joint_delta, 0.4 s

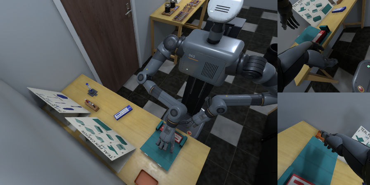R joints 40 28 -66 108 7 -83 83, 537 35 132, 9 8 -99, 100 -4 9, 0, tips 67 95 80, 27 81 104, 6 85 111, -16 79 106. L joints -23 58 -51 142 -7 -47 42, 278 108 44, -4 -8 -100, -86 51 0, 62, tips 53 -26 122, 29 -105 122, 6 -104 126, -13 -40 81. Torso joints 666. Base. Camera 784 109 1021, -41 -41 -81, -59 80 -10

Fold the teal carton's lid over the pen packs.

Rt500500500i500500500m500500500r500500500 L500500500500500500500467t509426454i504464477m500451476r491396517 B500500500
